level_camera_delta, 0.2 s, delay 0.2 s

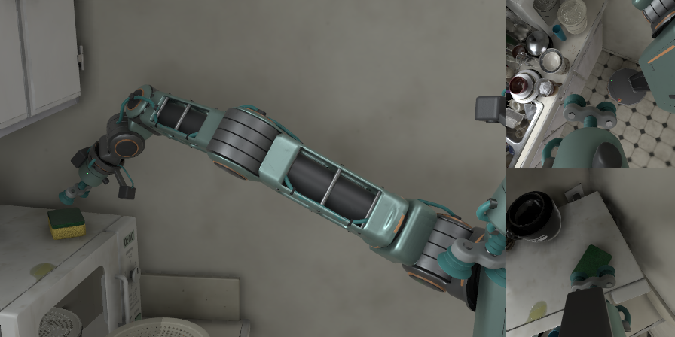R -363 386 1148, -65 71 26, 38 0 93, 40. L 207 240 500, -27 90 34, 96 24 12, 40. Camera 750, 0 28 96, 100 0 0

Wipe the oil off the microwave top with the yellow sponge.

R485505504500500501500 L500500500
